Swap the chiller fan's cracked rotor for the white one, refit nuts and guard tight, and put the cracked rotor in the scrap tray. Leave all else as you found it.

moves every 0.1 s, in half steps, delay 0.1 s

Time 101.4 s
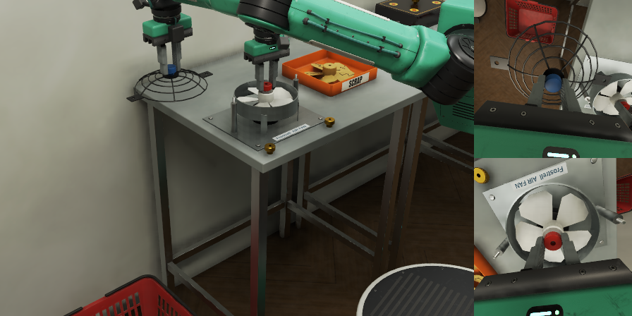C531 R517672630500600500407500463029e592598682 L457653608500600500576500565026e515585536

R502502502500616500500
R502500502502616500500
R502500502502608498500
R502500502500568500500
R502500502500526500510
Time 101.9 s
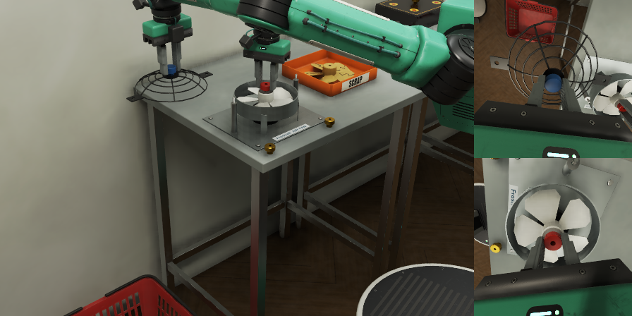C531 R517672630500600500418500557029e592593680 L457653608500600500576500565026e515585536

R502500502500506500509
hold
hold
hold
R504498501
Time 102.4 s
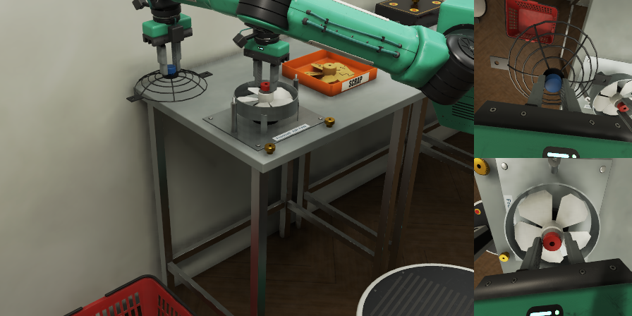C531 R516673631500600500421500561038e592592679 L456653608500600500576500565026e515585536

hold
hold
hold
R504498499500454500500
R504498499500406500500
R502498502500388500500
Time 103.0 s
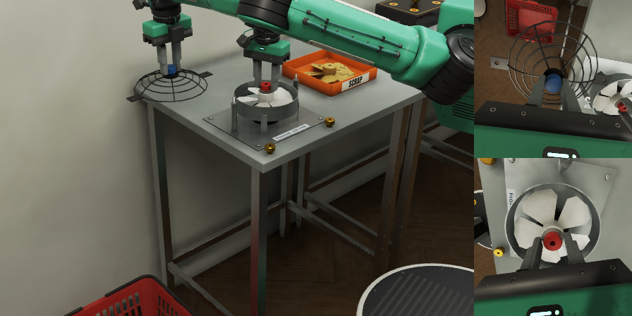C531 R517673630500600500405500532038e592595681 L456653608500600500576500565026e515585536

R502498502500386500500
R504498499500386500500
R504498499500386500500
R502498500500386500500
R502498500498386500500
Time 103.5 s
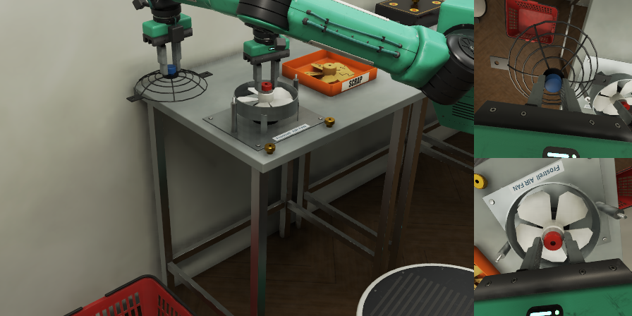C531 R516673631501600500424501435038e591601683 L456653608500600500576500565026e515585536

R504498499498386500500
R504498501500386502500
R504498499500386502500
R502498500500386500500
R502498500498386500500e498514500
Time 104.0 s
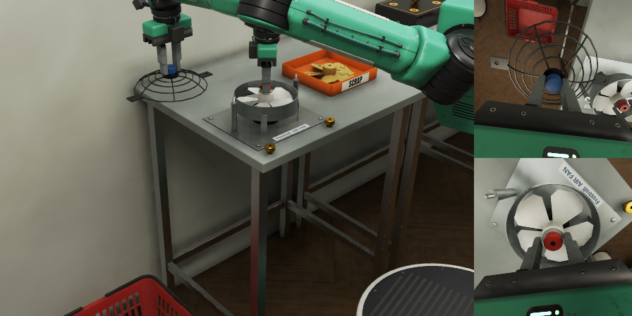C531 R516673630500600500519500402038e591606685 L457653608500600500576500565026e515585536

R504498501498386500500
R504498501500386500500
R504498499500386500500
R502498500500386500500
R502498500498386500500
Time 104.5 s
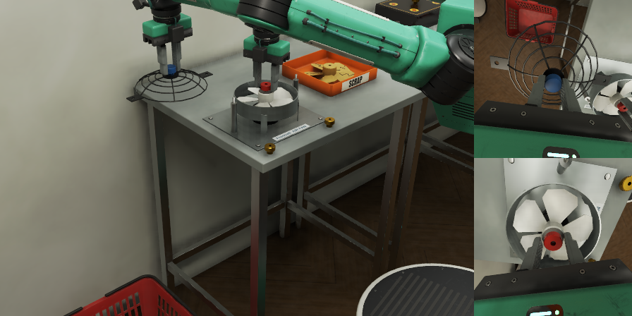C531 R517673630500600500594500467038e591609686 L456653608500600500576500565026e515585536

R504498499498386500500
R504498501500386502500
R504498501500386502500
R502498500500394500500
R502498500500432500500
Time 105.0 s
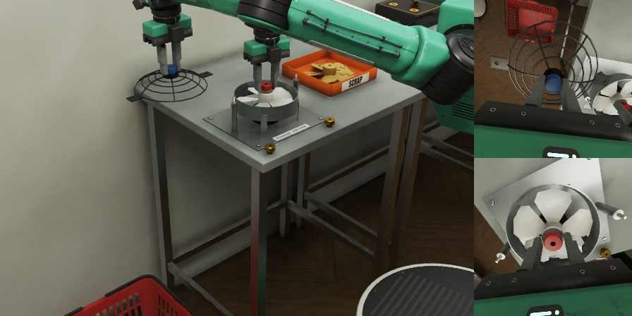C531 R517673631500600500577500564038e591612687 L457653608500600500576500565026e515585536

R502498500500474500500
hold
R504498499500500500463
hold
hold
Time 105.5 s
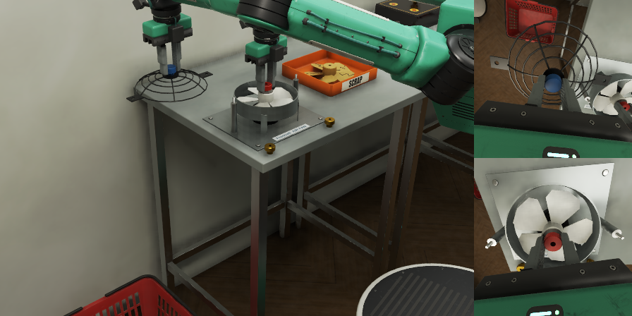C531 R517673631500600500569500572028e591612687 L457653608500600500576500565026e515585536

hold
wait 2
R504498499500548500500
R504498499500594500500
R504498499500612500500
R502498500500614500500e499490494
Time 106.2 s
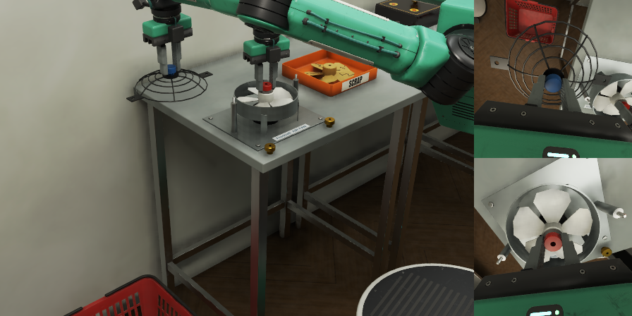C531 R517673631500600500596500527028e591611686 L456653608500600500576500565026e515585536

R502498500500614500500
R502498500500614500500
R502498500500614500500
R502498500500614500500
R502498500500614500500
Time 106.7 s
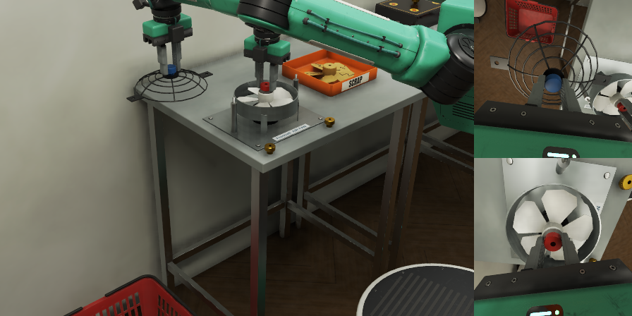C531 R517673631500600500572500430028e591608686 L457653608500600500576500565026e515585536

R502498500500616500500
R500498500500614500500e496484486
R500498500500614500500
R500498500500616500500
R500498500500614500500
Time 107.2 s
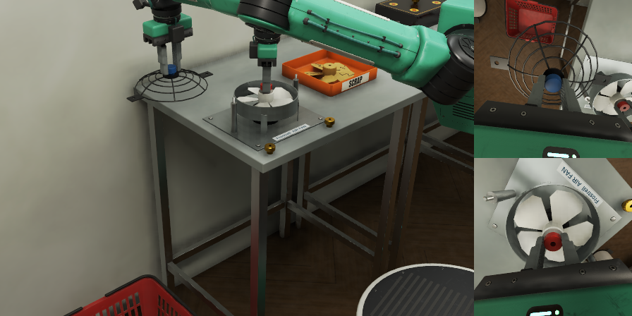C531 R517673630500600500475500403028e591603685 L457653608500600500576500565026e515586536

R500498500500614498500
R500498502500614498500
R500498502500614500500
R500498502502614500500
R502498502502616500500
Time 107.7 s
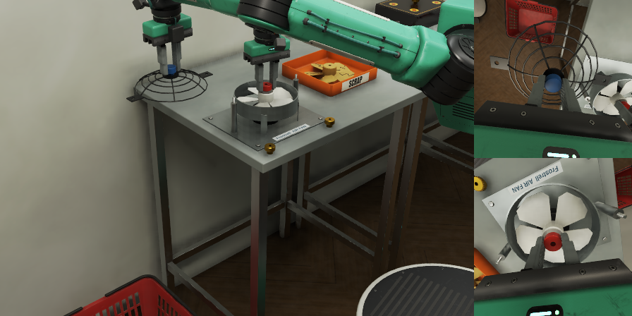C531 R517673630500600500404500473028e592599683 L457653608500600500576500565026e515586536

R502498502502616500500
R502498502500614500500
R502498502500606500500
R502498502502568498500
R502498502500526498510
